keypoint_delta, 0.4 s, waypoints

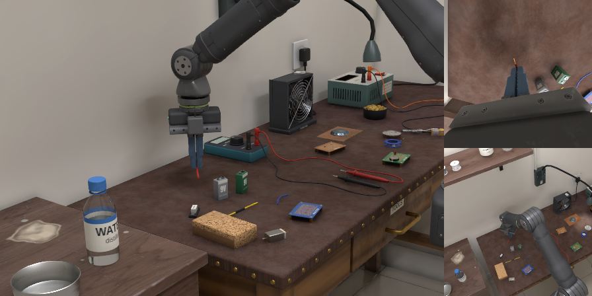R -71 495 1443, 0 100 0, 100 0 9, 2. Camera 1313, -1 31 95, 100 3 0

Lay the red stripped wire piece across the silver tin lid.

R628465599505499501496499500
